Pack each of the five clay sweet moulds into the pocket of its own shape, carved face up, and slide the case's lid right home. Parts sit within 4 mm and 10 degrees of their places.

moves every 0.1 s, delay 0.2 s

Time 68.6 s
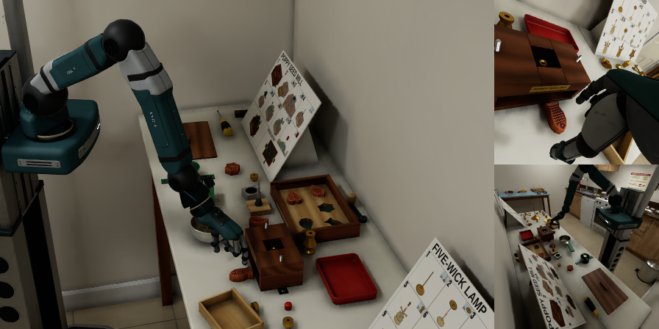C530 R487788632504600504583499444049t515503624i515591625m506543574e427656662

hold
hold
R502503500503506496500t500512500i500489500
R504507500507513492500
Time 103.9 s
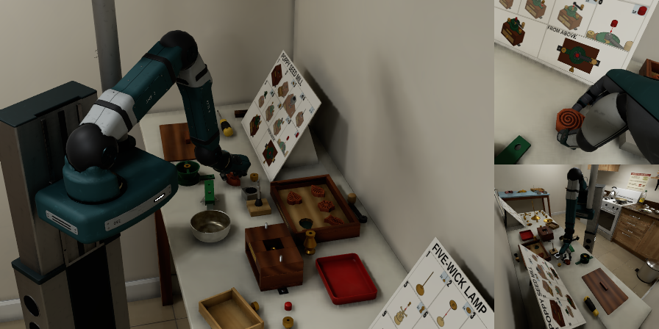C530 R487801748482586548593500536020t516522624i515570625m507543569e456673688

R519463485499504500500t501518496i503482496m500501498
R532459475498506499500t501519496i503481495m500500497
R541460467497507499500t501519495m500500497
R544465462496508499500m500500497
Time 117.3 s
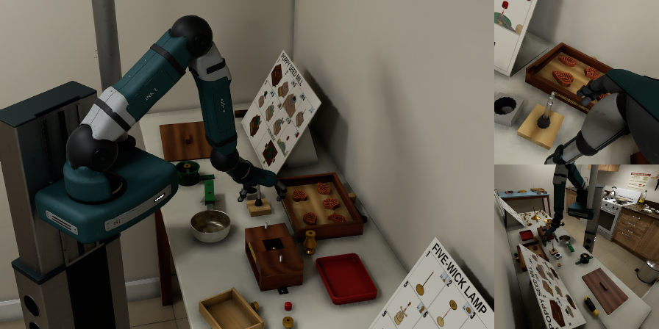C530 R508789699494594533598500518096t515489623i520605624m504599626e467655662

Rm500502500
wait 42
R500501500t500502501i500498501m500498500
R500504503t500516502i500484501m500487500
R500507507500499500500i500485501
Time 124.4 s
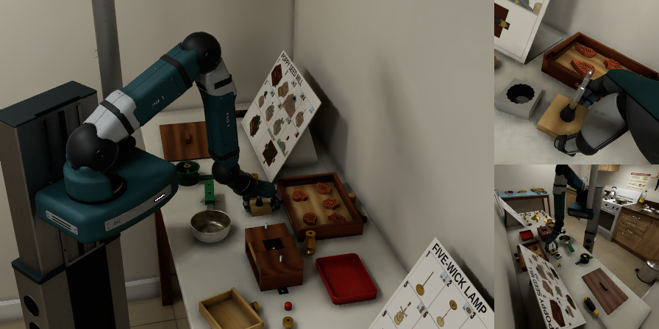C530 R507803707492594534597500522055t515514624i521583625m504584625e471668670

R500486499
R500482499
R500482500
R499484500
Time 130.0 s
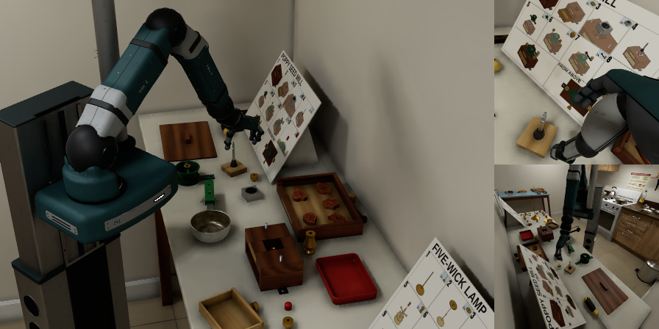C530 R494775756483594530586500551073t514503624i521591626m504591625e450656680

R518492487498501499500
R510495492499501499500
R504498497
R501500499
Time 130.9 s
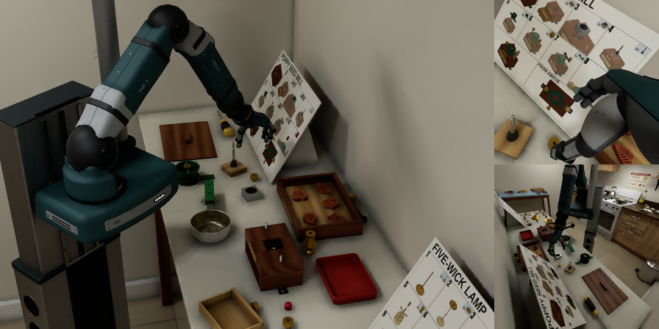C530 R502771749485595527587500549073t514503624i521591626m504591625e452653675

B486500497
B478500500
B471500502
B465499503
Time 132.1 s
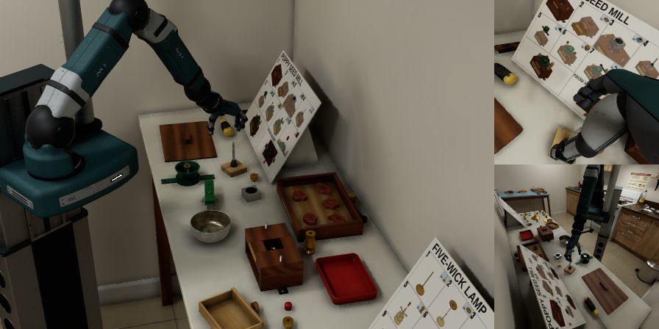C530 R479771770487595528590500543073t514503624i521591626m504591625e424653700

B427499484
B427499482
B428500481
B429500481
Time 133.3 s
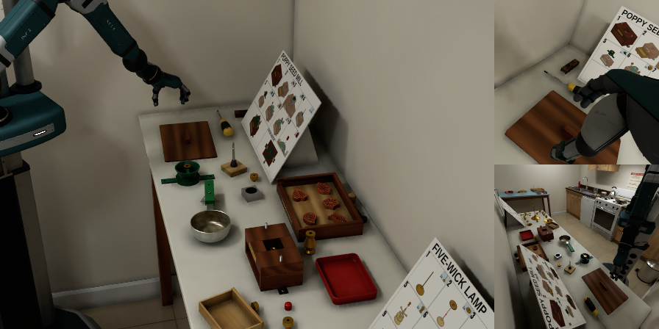C530 R432771820491595529595500531073t514503624i521591626m504591625e369653757

B468500492
B476500494
B483500495
B490500498
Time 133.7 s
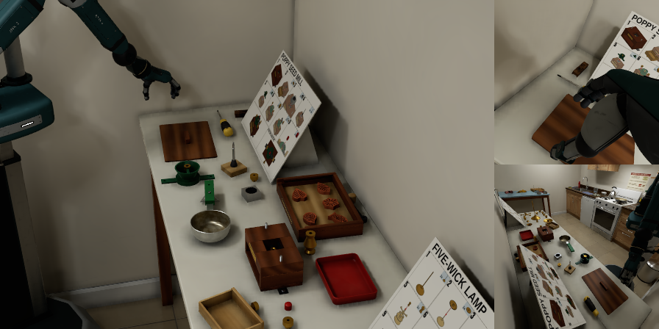C530 R424771830492595529596500528073t514503624i521591626m504591625e360653769

hold
hold
hold
hold
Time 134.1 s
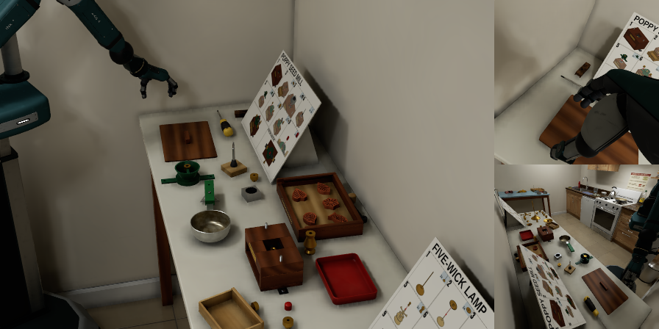C530 R422771832492595530596500527073t514503624i521591626m504591625e357653772

R506504492499501500500t501504500i500497500m501496500 B500500500
R513509481497501499500t501512500i500489500m501488500
R521515469496502499500t500512500i500489500m500488500
R526519461495503499500t500511500i500489500m500488500
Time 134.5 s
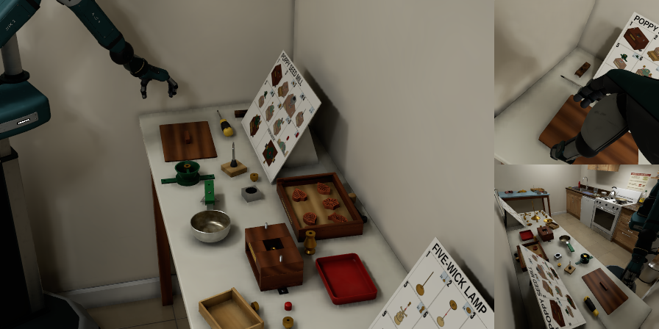C530 R423772831492595529596500527072t515503624i521590626m504590625e358653772

R527520457494503499500t500510500i500488500m500488500
R525519458495502498500t500509500i500488500m500490500
R519514466496502499500t500509500i500494500m500495500
R512510476497501499500t500503500i500496500m500497500
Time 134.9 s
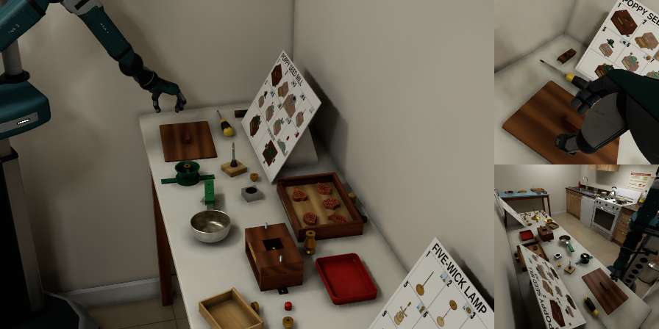C530 R434779816494597523597500523043t515517624i521576626m504574625e365657767

R506504487t500503500
R502501495t500502499i500496499m500498499
Rt500500499i500499500m500499500
Rt500501500
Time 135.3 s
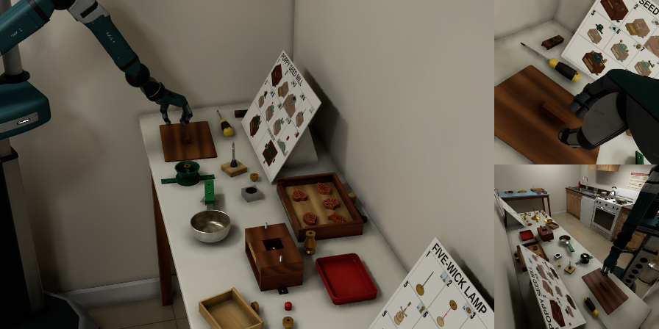C530 R439784806496598518598500522029t515524625i521568626m504568625e369660764

hold
hold
R507510507501502501500
R515521514503503501500
R519532517503503501500
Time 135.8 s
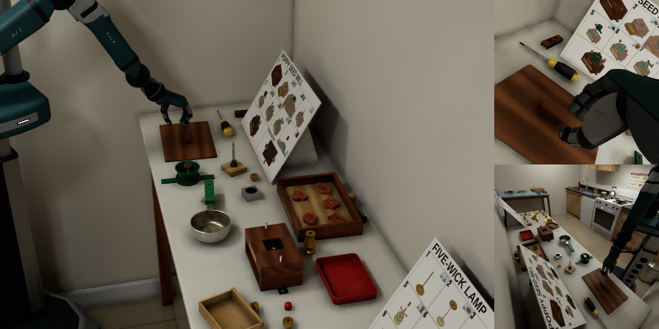C530 R440784806496598519598500522026t515526624i521567626m504567625e369660763

R518535517503503500500
R510529511503502500500
R503521504
R500511500
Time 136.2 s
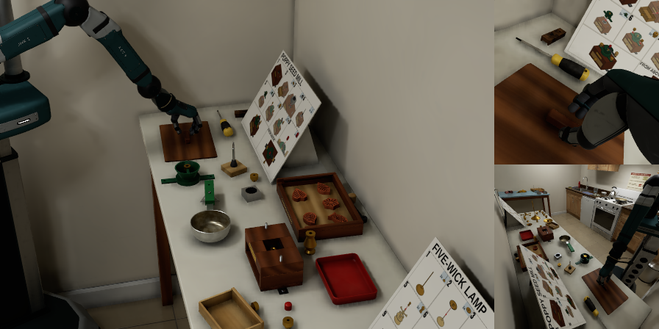C530 R447797813495597523598501517026t515526624i521567626m504567625e375674768

hold
hold
hold
hold
Rt500505500i500494500m500495500
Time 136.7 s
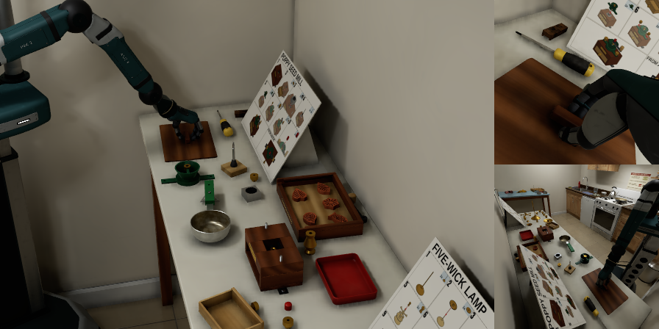C530 R447801813496597524599500517026t515526624i521567626m504567625e376679769

hold
Ri500494500m500495500
Rt500504500i500493500m500495500
Rt500504500i500493500m500495500
Rt500502500i500499499m500495500
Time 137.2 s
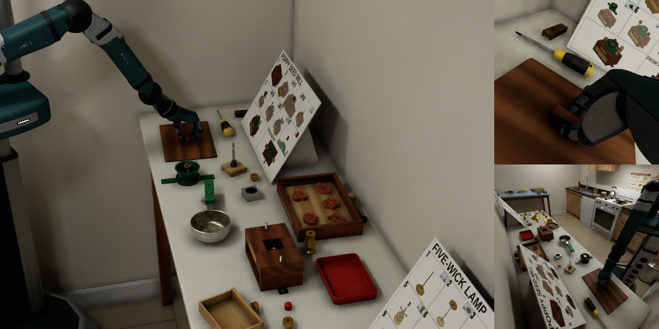C530 R447801813496597524599500517016t515531624i521562626m504562625e376679769

Rt500505498i500495498m500499499
Rt501512496i500492496m500498498
Rt501517494i499488496m500496497
Rt501515495
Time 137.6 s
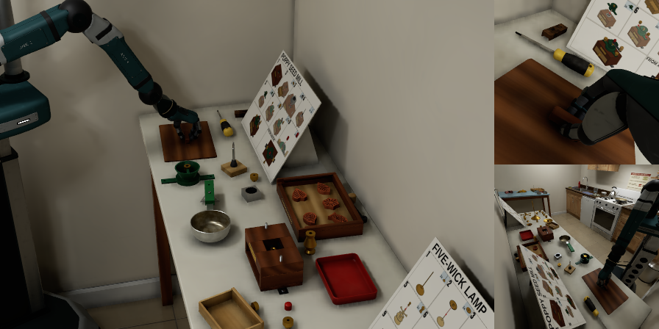C530 R447801813496597524599500517013t515532624i521559626m504560626e376679769

R500494500t501515495
R499486499
R496476495500500500500
R491468489500501500500
R486462483500501501500
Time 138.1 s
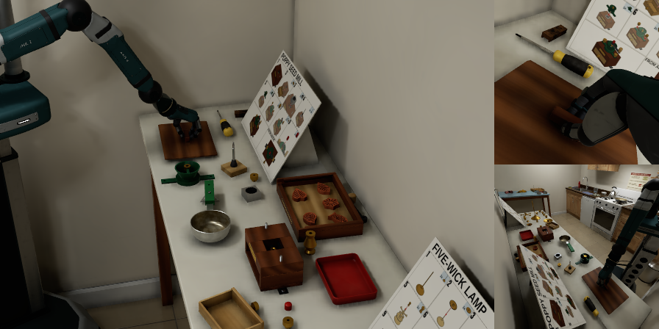C530 R447799813496597524599500517011t515533624i521558626m504559625e376677768

R481459479499502502500
R479457477
R479458477499502501500
R480461479499502501500
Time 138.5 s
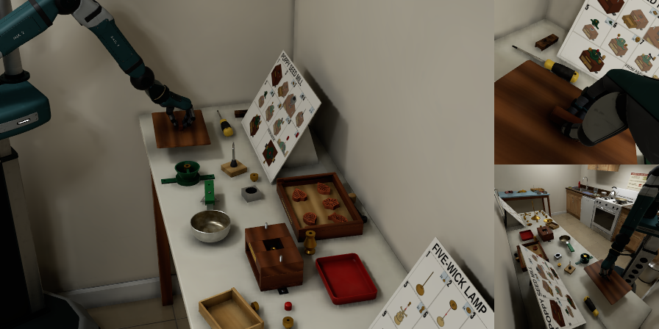C530 R442784807495597524599501515011t515533624i521558626m504559625e370662764

R483466482499502502500
R486473486
R490481489
R494488493
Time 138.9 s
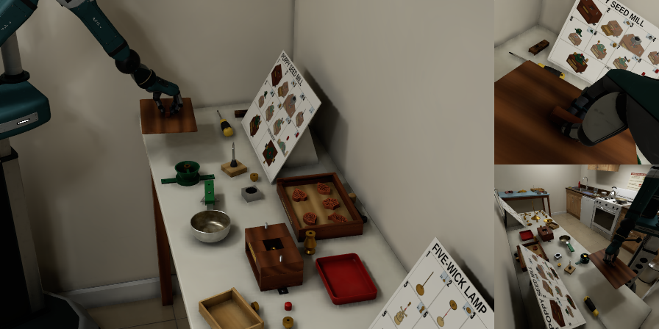C530 R433767798495597523599502512011t515533624i521558626m504560625e360646756

hold
hold
hold
B502500500
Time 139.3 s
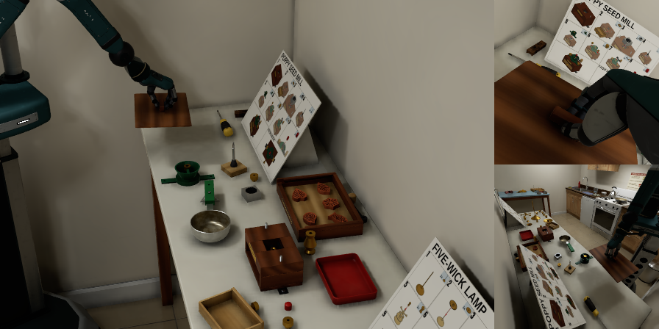C530 R431762794495597522599503511011t515533624i521558626m504560625e355641754

B507500501
B515500502
B523500504
B530500505
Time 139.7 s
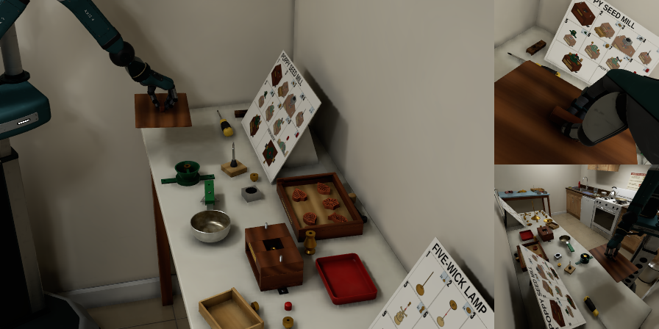C530 R431762794494597522599503511011t515533624i521558626m504559625e356642753

B537500506
B544500507
B551500508
B556501509
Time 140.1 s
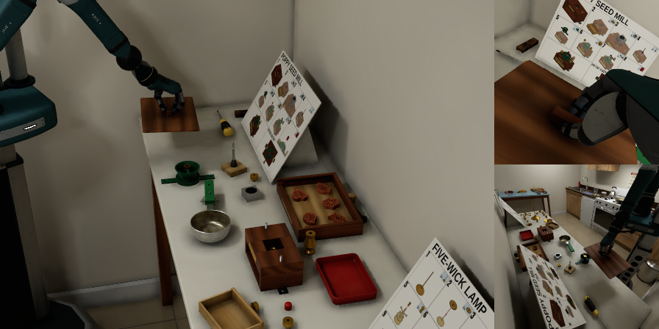C530 R438762785494597522599503512011t515533624i521558626m504559625e363642744

B561501509
B565501508
B568500507
B570501509
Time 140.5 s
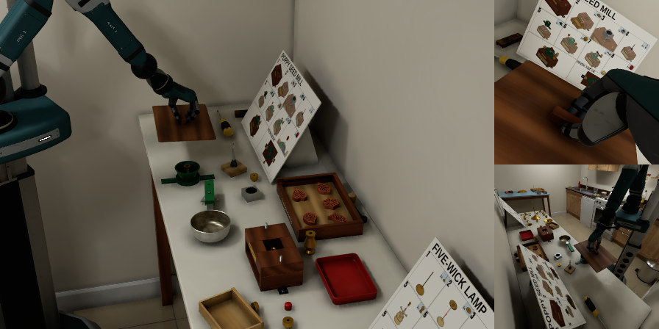C530 R451762770494597522599503515011t515533624i521558626m504560625e378642727

B572501511
B572501510
B572500508
B571501509
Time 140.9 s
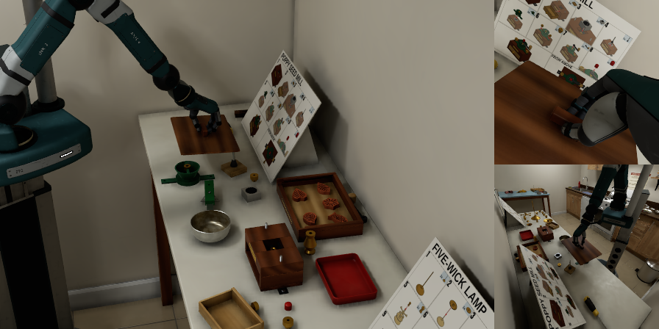C530 R468762751493597522598503518011t515533624i521558626m504560625e396642705

B569501510
B566501508
B562500507
B557500507
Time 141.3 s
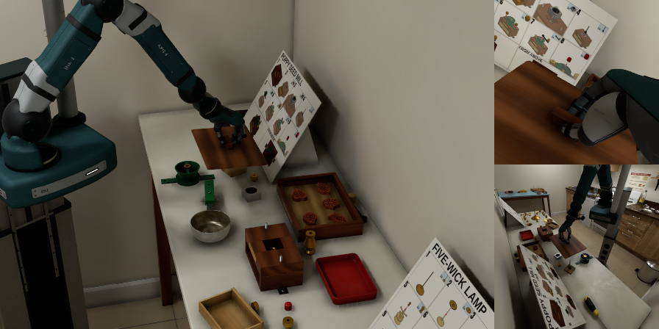C530 R487762731492597522598503521011t515533624i521558626m504560625e416642684

B552500508
R499499501500500500500 B547500508
B540500506
B533500505
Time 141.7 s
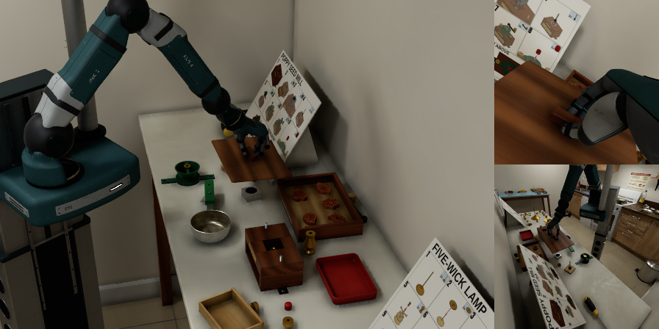C530 R503762715492597521597503523011t515533624i521558626m504560625e432642666

Rt503515495 B525500504
B517500503
B510500501
hold
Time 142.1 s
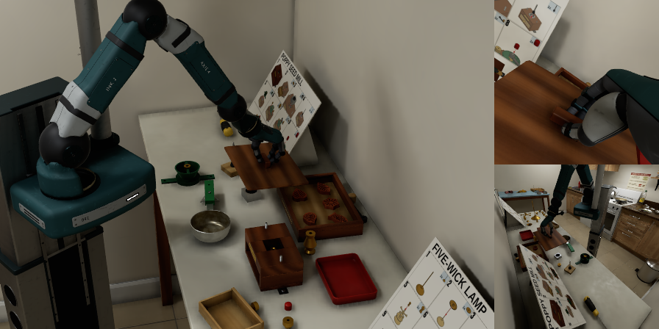C530 R512762707491597521597503524011t515533624i521558626m504560625e442642657

hold
hold
R497508497
R495519493
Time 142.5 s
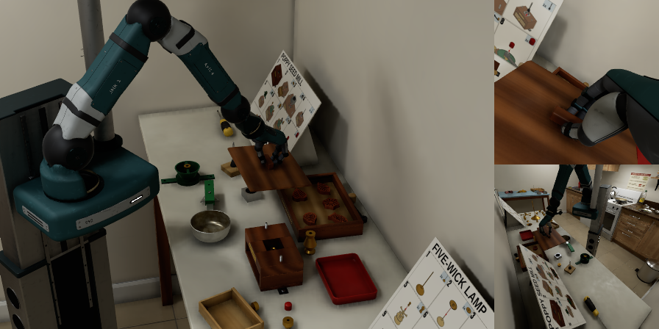C530 R513762705491597521597503524011t515533624i521558626m504559625e444642655

R491531491500501501500
R489538489
R489540488
R490536489500501500500
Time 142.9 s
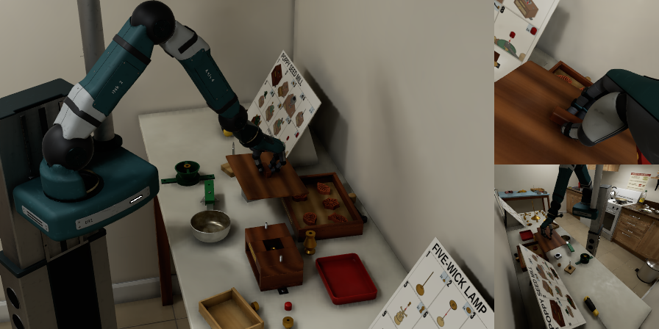C530 R511770703491597521597504524011t515533624i521559626m504559625e447645656

R493528492
R496519495
R498509498
hold
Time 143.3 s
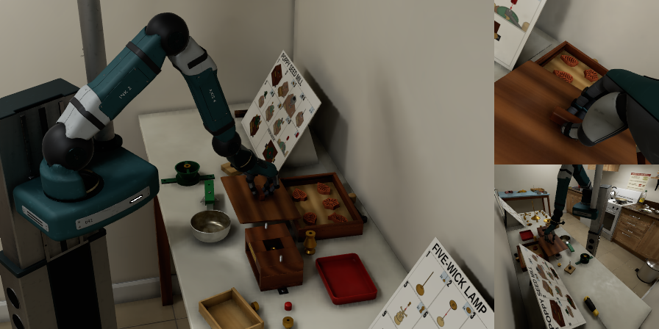C530 R507785699491597521597504523011t515533624i521559626m504559625e454653660

hold
R500499500
hold
R500499499501501500500
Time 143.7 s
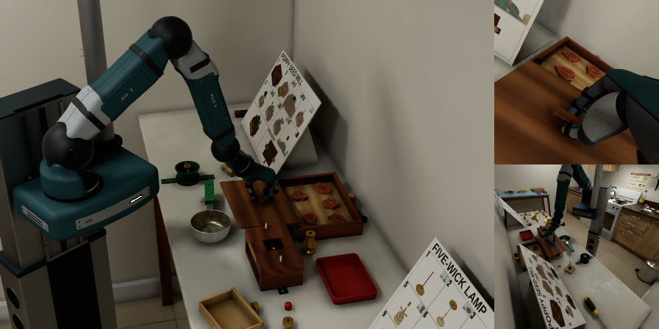C530 R507788699491597521597504522011t515533624i521559626m504559625e455655660

R500498499502502500500
R500500499503503499500
R500503499504504499500
hold
R500500499
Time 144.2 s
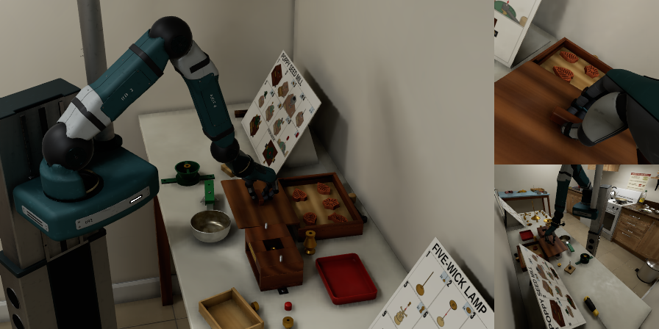C530 R507788699492597524598503520011t515533624i521559626m504559625e455655660

hold
hold
hold
R500501500
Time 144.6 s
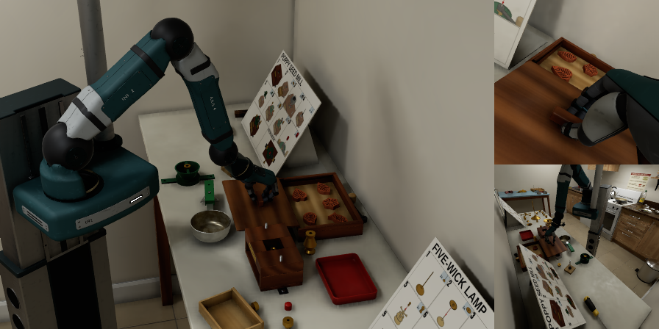C530 R507788698493596526598502518011t516533624i521559626m504559625e456655660

R500505500
R500509500
R500510500
R500510500
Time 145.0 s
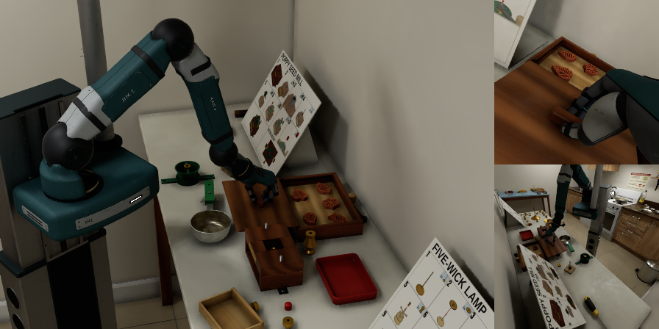C530 R507789698493596526598502518011t516533624i521559626m504559625e456656661

hold
R499502499
hold
hold
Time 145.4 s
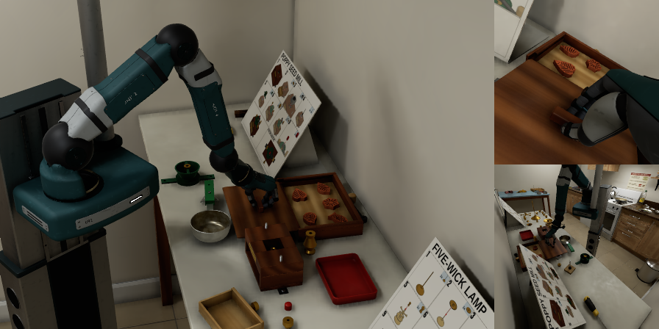C530 R507793698493596526598502518011t515533624i521558626m504559625e458660662

R504499501
R508498502
R510498502
R511499502499500500500
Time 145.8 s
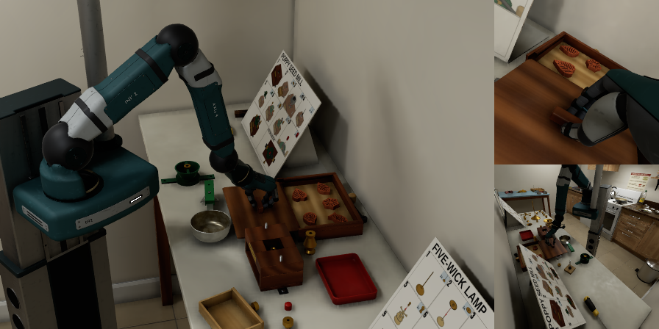C530 R507793698493596526598502518011t515533624i521558626m504559625e459660662

R512500502
R513500502
R514499503
R513499502499500500500t501515496i500488496m500496499
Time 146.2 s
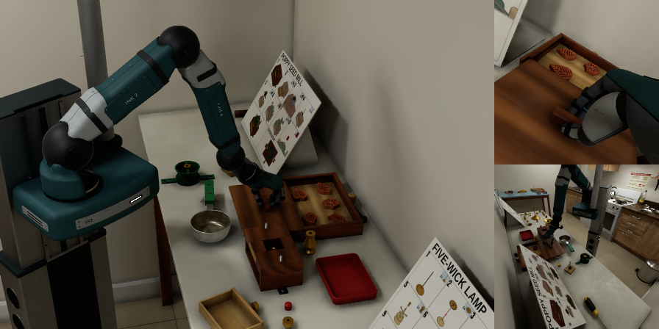C530 R512793699493597525598502518011t515533624i521558626m504559625e460661661

R508499501
hold
R500499500500500499500
hold
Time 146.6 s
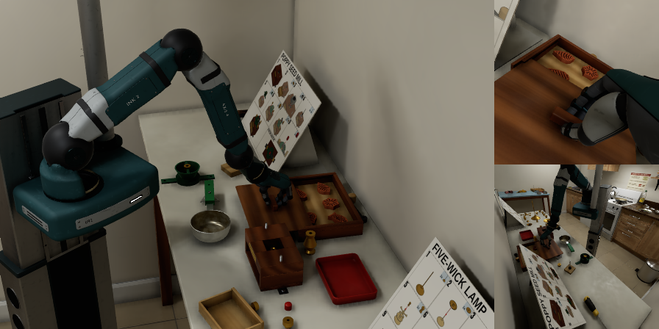C530 R517793700493597524598502518011t515532624i522558626m504559625e461662661

hold
R507500502t501512496i499492497m500497499
R515500504499499499500t500504499i500497499m500499500
R520500505t500499500i500501500m500501500
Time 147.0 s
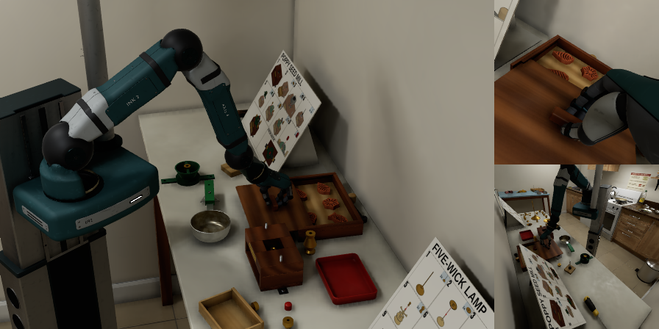C530 R517793700494597524598502518011t515532624i522558626m504559625e461662661

R522500505499499499500t500497500i500503500m500504500
R525499504499500499500t500496500i500506500m500506500
R527500504499500499500t500494500i500509500m500507500
R528500505499500499500i500507500
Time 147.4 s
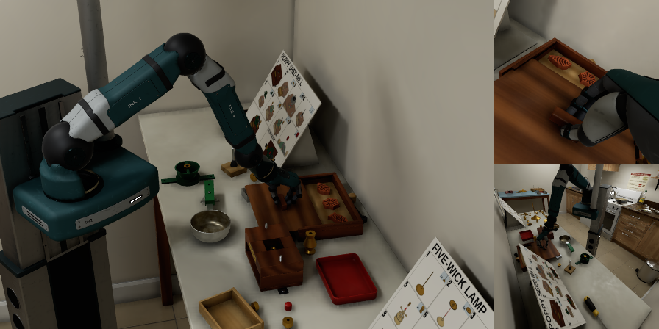C530 R525793702495597523598501519016t515529625i522559626m504560625e463665661

R529500505t501498499
R530499505499500500500i499501500
R529499505499500500500t501502499
R525499504499500499500
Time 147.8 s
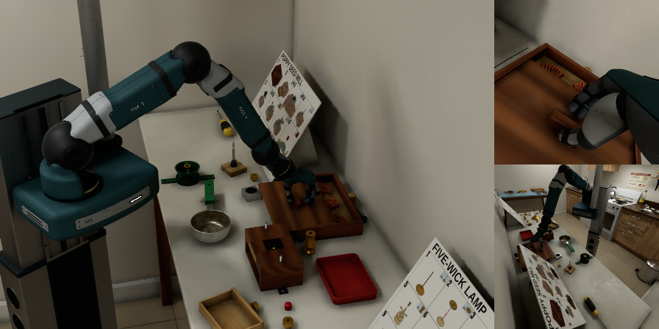C530 R537793705496598521598500519030t514523625i522567626m504567625e466671661

R521499503t500503500i500499500
R515500502
R511500502t500503500
R506500501t500503500
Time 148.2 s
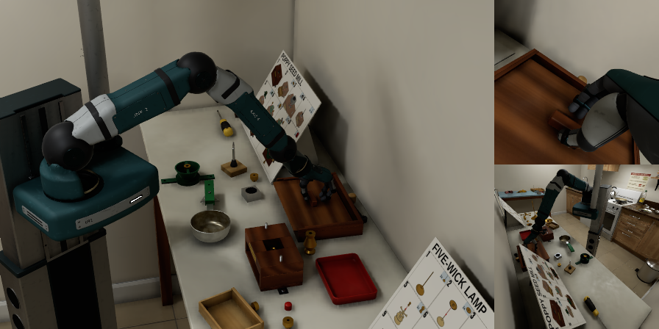C530 R548793707496598520598501519029t515523624i521567626m504567625e469677661

hold
Rt501506499
Rt501507499
R501498500t500501499i500507500m500506500
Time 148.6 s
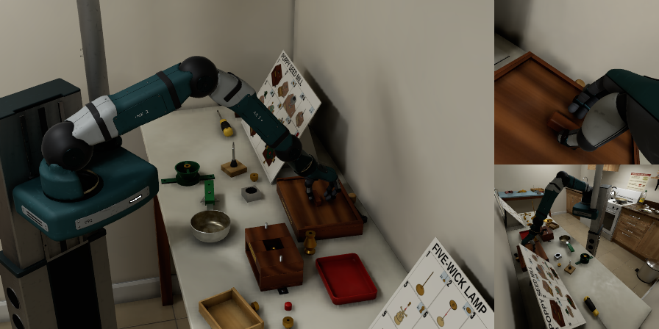C530 R551793707496598520598500519031t515521625i521567626m504567625e470679661

R501492500t500487500i500519500m500518500
R500486500t500480499i500522499m500517500
R498484500t500480499m500515500
R496486500t500492500
R496488501i500502500
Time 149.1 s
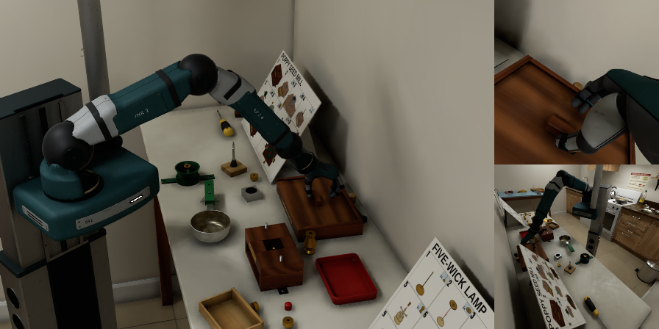C530 R551790707496598520598500519057t515511625i521583626m504582626e469677661

R496491501500499500500t500503500
R495492501t500502500
R493493502
R488494504500499500500
